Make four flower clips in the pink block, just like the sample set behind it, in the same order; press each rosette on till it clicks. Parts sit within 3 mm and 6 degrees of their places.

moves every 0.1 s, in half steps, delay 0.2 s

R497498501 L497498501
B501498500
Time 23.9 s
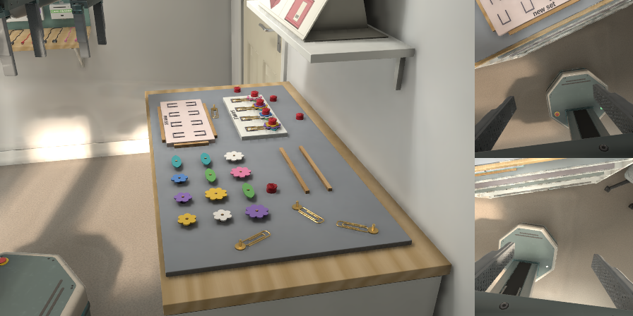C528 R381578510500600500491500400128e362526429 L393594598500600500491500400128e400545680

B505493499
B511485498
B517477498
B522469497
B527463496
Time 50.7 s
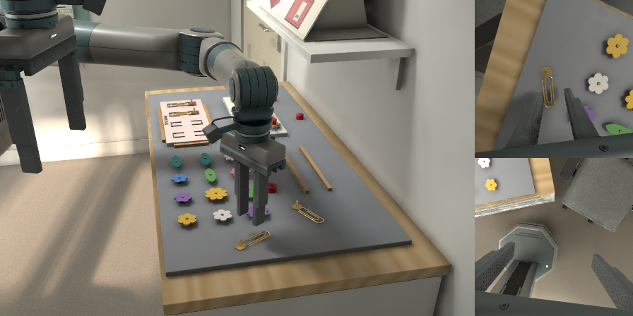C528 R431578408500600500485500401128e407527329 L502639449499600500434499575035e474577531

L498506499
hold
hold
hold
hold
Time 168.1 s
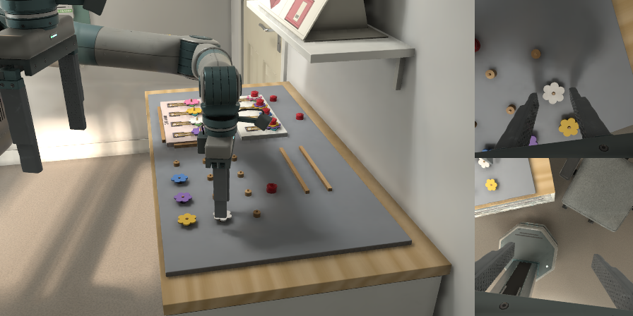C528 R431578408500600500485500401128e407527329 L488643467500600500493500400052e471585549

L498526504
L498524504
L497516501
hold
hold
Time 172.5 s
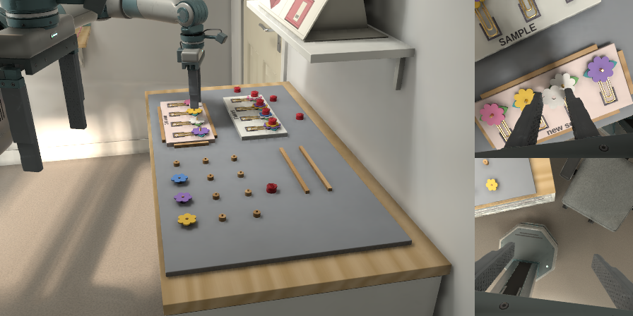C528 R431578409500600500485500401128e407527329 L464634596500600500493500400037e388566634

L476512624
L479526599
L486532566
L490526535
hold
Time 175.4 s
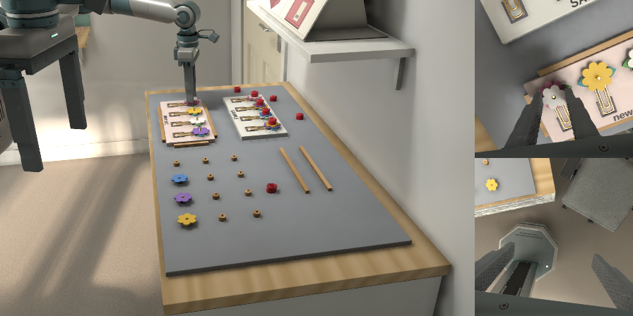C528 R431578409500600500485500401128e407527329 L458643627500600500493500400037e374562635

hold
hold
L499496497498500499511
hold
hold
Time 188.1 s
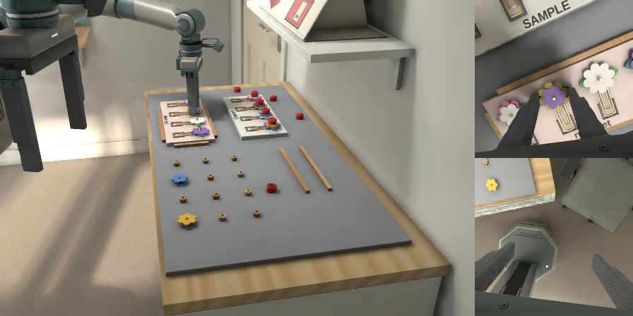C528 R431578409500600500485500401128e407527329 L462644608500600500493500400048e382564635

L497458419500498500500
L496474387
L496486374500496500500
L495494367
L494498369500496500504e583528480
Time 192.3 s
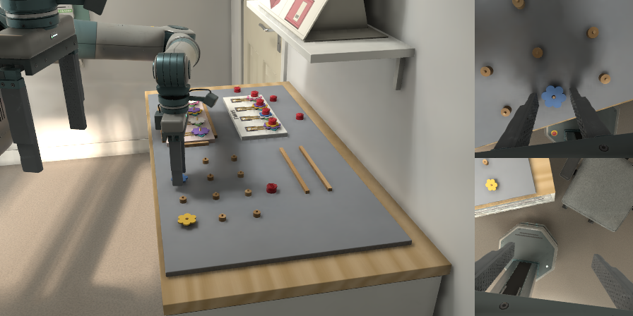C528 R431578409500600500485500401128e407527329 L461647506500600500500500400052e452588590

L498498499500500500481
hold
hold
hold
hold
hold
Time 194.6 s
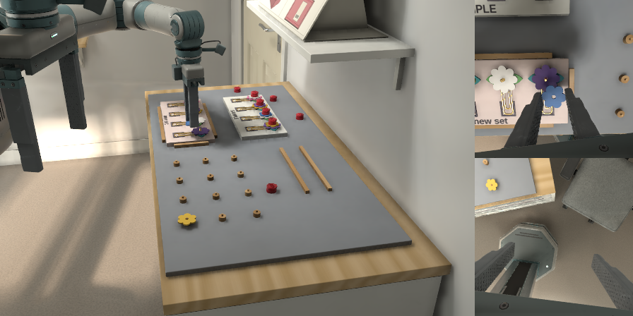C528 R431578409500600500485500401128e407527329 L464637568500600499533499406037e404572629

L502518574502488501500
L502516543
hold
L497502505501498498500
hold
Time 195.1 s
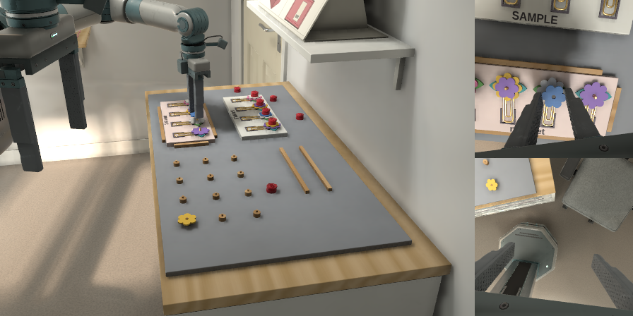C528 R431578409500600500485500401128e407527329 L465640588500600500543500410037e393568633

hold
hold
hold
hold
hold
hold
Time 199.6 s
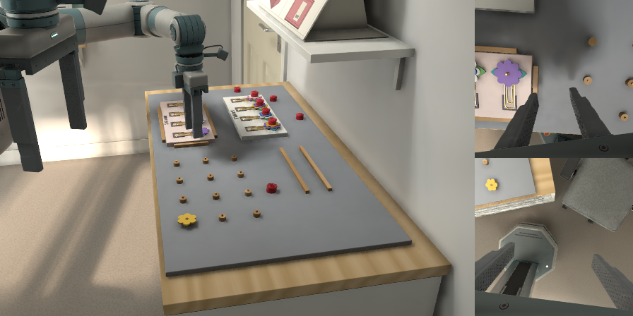C528 R431578409500600500485500401128e407527329 L467636544501600500539500408052e426577618

L500498365497504501500
L500498365498506499500
L499498364498506499500
L500498365500506500500
L500498367
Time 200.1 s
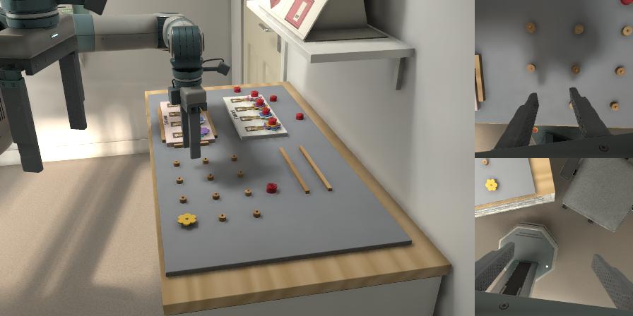C528 R431578409500600500485500401128e407527329 L468636515500600500536500407052e448581597

L500498367498504499500e566504372
L500498367498504499500e560478376
L501500368498506499500e552470377
L502508370
L500518380498504499500
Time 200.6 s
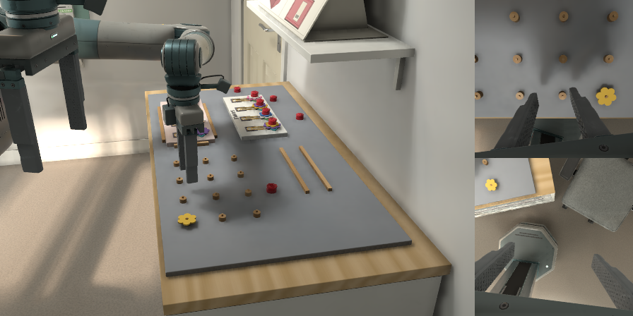C528 R431578409500600500485500401128e407527329 L468636487500600501533501406052e465582570

L499532409498504499500
L500538440
L499530471
hold
L498504499
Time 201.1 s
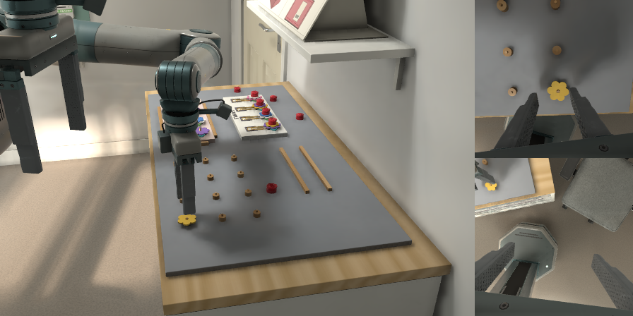C528 R431578408500600500485500401128e407527329 L469641464500600501530501405052e471582548

hold
hold
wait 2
L498498504
L499498506
hold
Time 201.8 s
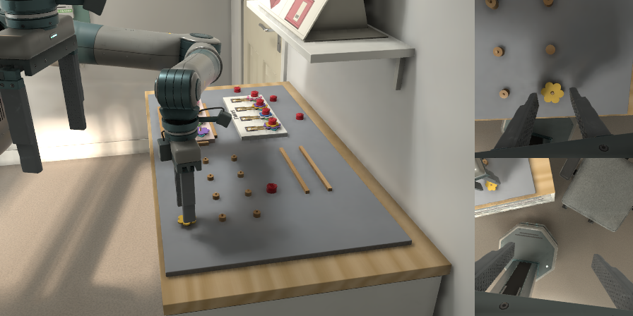C528 R431578408500600500485500401128e407527329 L469643462500600500530500405052e471583547

hold
hold
hold
L497510501
L496520503
L498528504
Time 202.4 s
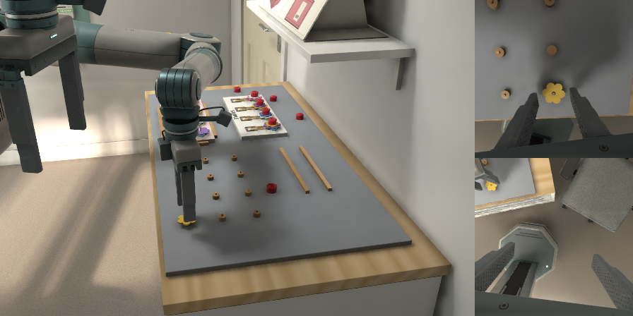C528 R431578408500600500485500401128e407527329 L469643463500600500530500405052e471583547

L498524504
L499516502
hold
hold
hold
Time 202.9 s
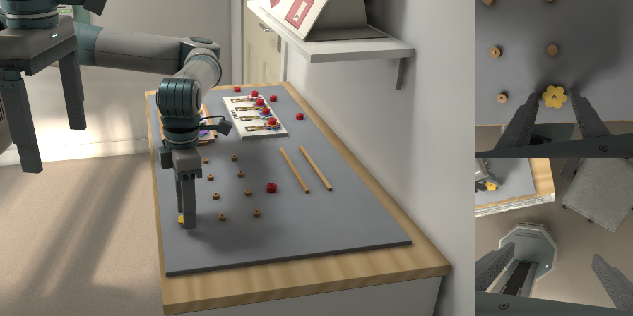C528 R431578408500600500485500401128e407527329 L469648463500600500530500405052e471586548

L497498501500500500481
hold
hold
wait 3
L499474502
L498452508
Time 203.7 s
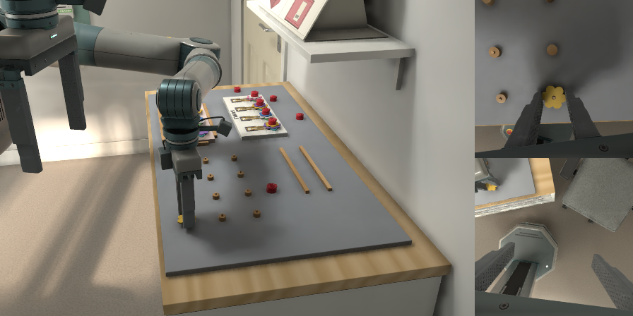C528 R431578408500600500485500401128e407527329 L469648463500600500530500405037e470587548

L499436539
L499440577500498500500
L498456610500496500500
L498476630500494500500
L498490639502494501500e454488633
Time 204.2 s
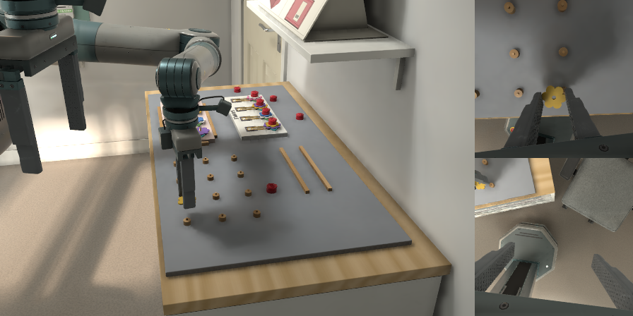C528 R431578408500600500485500401128e407527329 L469638470500600500530500405037e470582553

L498498639502494501500e445488633
L500498640502494501500
L499498637502494501500
L498498639502494501500
L498500639500494500500
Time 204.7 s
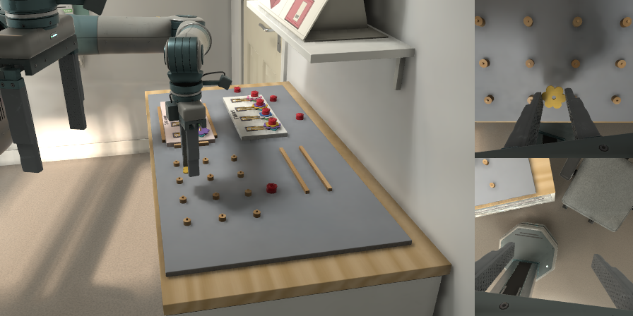C528 R431578409500600500485500401128e407527329 L469636499500600500534500406037e460579580

L498500639500494500500
L498498639500494500500
L499498637502494501500
L499498637502494501500
L499498637502494501500
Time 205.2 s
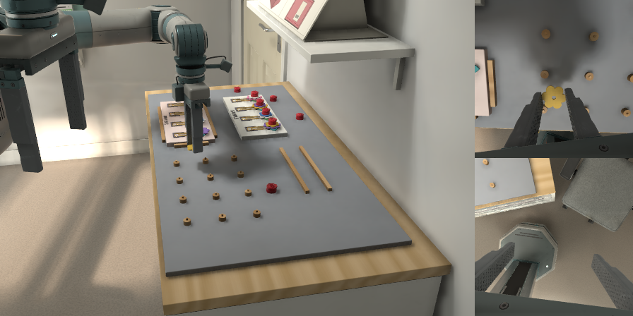C528 R431578409500600500485500401128e407527329 L469637528500600499538499408037e441577606

L499498637501494498500
L498502634501494498500
L499508628
L499518604502496501500
L499524575
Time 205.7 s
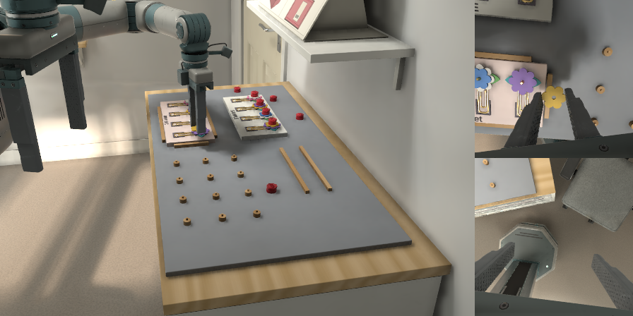C528 R431578409500600500485500401128e407527329 L469637557500600499542499409037e418573623

L499520539
L499510517
hold
hold
hold
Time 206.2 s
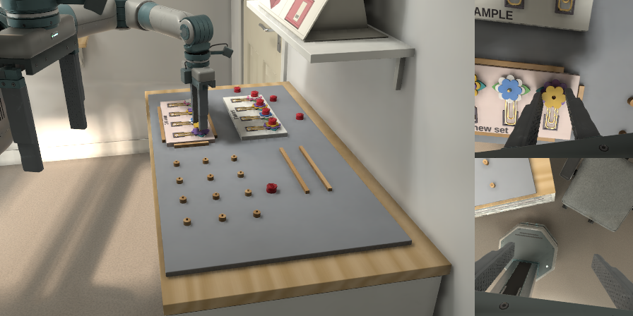C528 R431578409500600500485500401128e407527329 L469641570500600500543500410037e407572628

hold
hold
L498498495
hold
hold
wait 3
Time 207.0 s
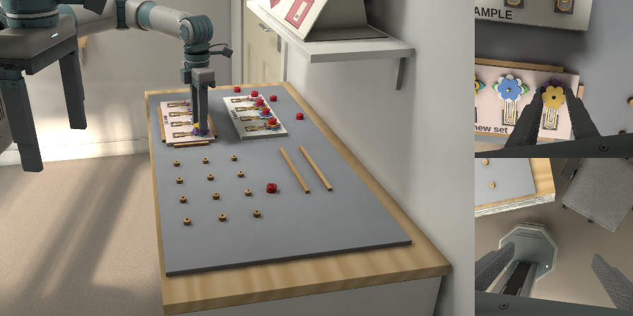C528 R431578409500600500485500401128e407527329 L469641569500600500543500410037e407572628

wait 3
L496500498
L497502496
L496506498
L498510499
L498512499
L498512499
L498510499
L498508499
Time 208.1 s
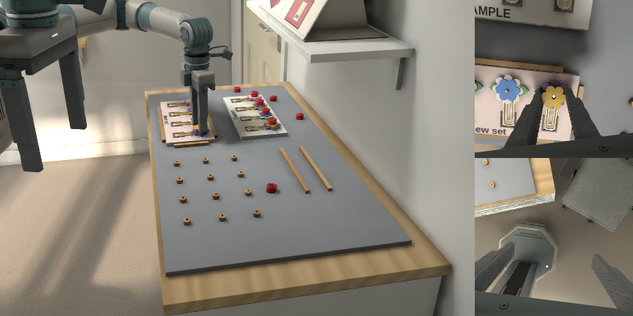C528 R431578409500600500485500401128e407527329 L469643569500600500543500410037e407572628

hold
hold
hold
L498498499500500500511
hold
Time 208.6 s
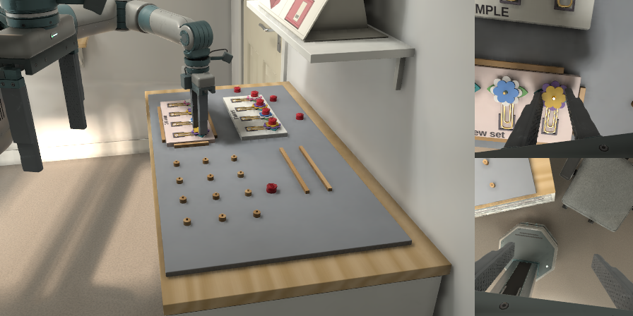C528 R431578409500600500485500401128e407527329 L469644569500600500543500410037e407573628

hold
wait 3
L500474500
L509452504502500496500
L546442520506504487500
L583452540511508477500e516490494
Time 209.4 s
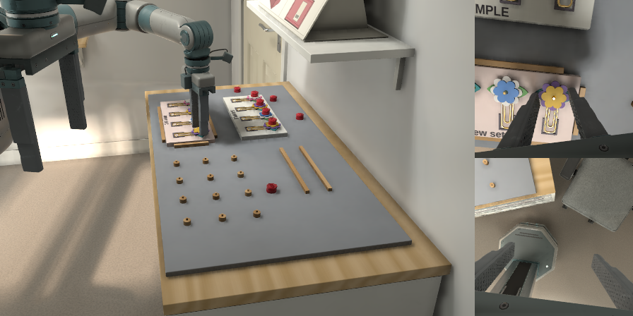C528 R431578409500600500485500401128e407527329 L469644569499600500543500410048e407573628

L616468553513512468500e516492494
L630484562515514463500
L637492566515514460500
L639494567515514460491
L640494565515514460500
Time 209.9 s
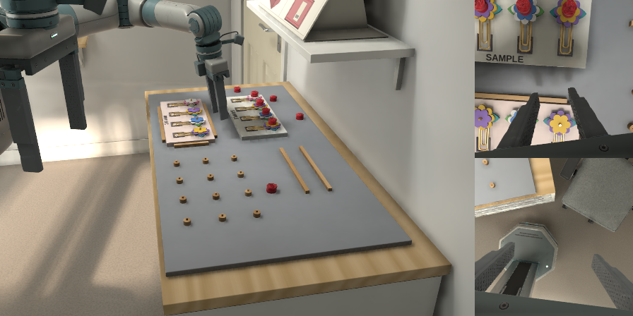C528 R431578409500600500485500401128e407527329 L486635578515599506538500408048e409571627

L638492564515514459500
L639492562514516458500
L639494562512516457500
L635502560511514459500
L625514558510512460500e525520485
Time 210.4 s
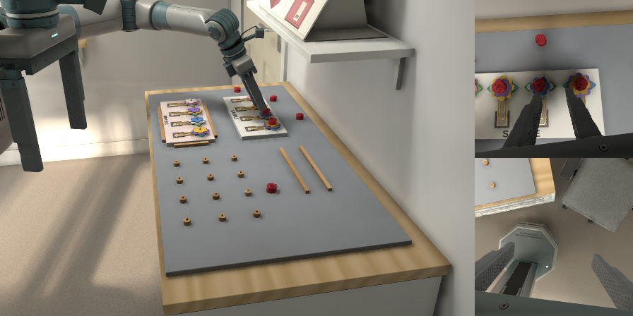C528 R431578409500600500485500401128e407527329 L516635592543590512528500404039e413573625

L595528543508510469500e522520486
L562538528506508478500e516516490
L532530513e511518492
L512516503501502494500e507512495
Le504504497
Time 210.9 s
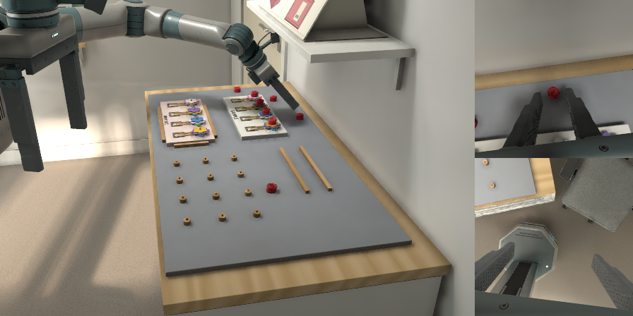C528 R431578409500600500485500401128e407527329 L539639603563576513520500402039e417577623

hold
hold
hold
hold
L506510501
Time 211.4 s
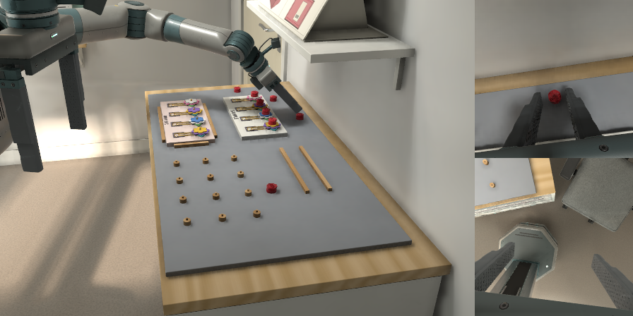C528 R431578409500600500485500401128e407527329 L541641603566574513519500402039e417578623

L517524501
L521532501
L521530503
L514518502
hold
hold
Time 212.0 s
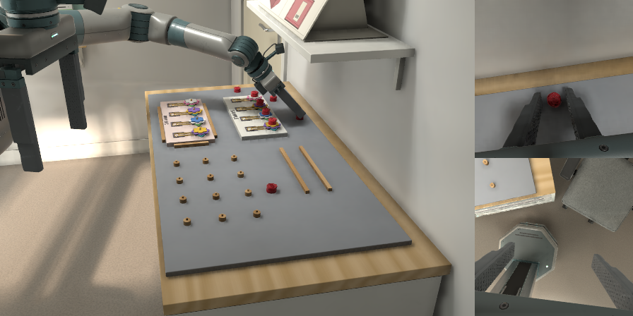C528 R431578409500600500485500401128e407527329 L544646604565575513519500402039e420580621

hold
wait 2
L496498498501500498470
hold
L496496498
L498496499500500500500
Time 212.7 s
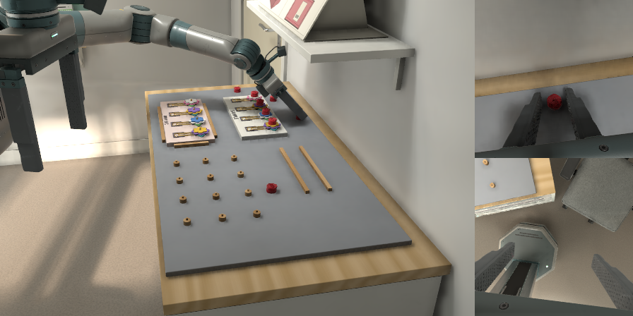C528 R431578409500600500485500401128e407527329 L546647604566574513519500402039e421580620

hold
hold
hold
L496474498
L492452498
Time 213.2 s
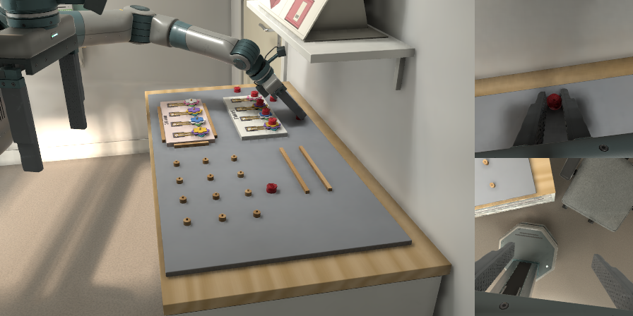C528 R431578409500600500485500401128e407527329 L545647604566574513519500402024e421580620

L471430506
L442426514
L409440523
L387464528
L374484531
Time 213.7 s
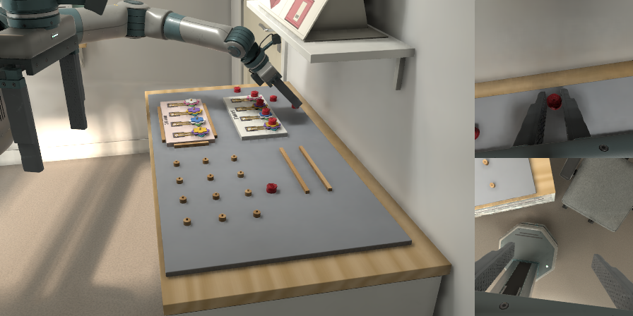C528 R431578409500600500485500401128e407527329 L540637606566574513519500402024e417577623

L372494532
L371498534
L371498534
L369498533e385454523
L369498533e381456516
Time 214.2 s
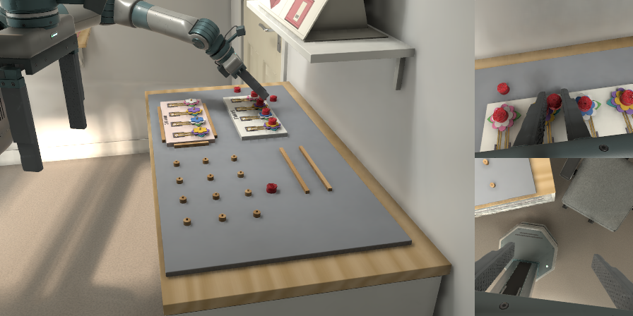C528 R431578409500600500485500401128e407527329 L514634613566574513519500402024e393569632

L369498533e380458509
L371498534
L371498534
L372500532
L374502533
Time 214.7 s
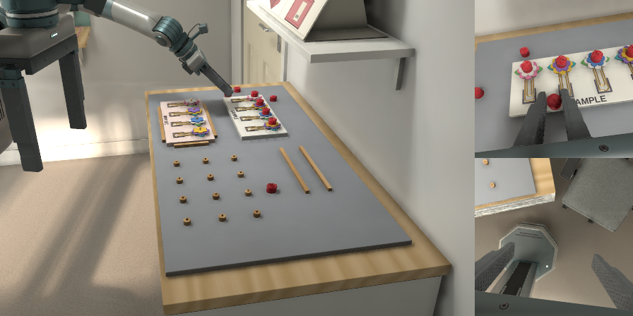C528 R431578409500600500485500401128e407527329 L487634620566574513519500402024e367559636

L380506529
L402514524e414474481
L428520516
L460518510
L480510504
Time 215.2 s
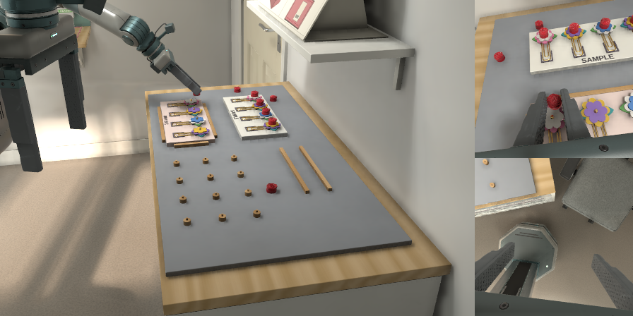C528 R431578409500600500485500401128e407527329 L463636626566574513519500402024e344549632

hold
hold
hold
hold
hold
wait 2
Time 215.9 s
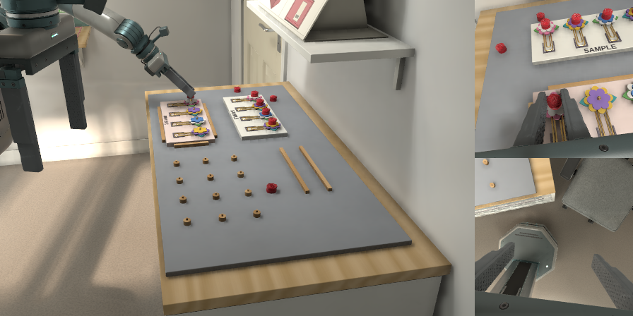C528 R431578409500600500485500401128e407527329 L459638627566574513519500402024e340549631

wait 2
L500498500
L500500500
L499502502
L499506502
L498508499
L499510497
L499508497
hold
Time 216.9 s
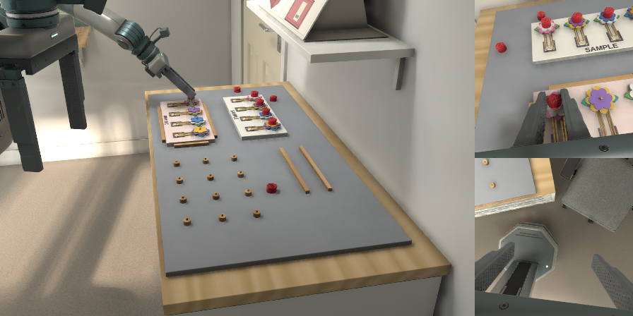C528 R431578409500600500485500401128e407527329 L460639628566574513519500402024e340550631

hold
hold
L496506498
L496516498501500503500
L496522498500500504500
L496528498499500506500
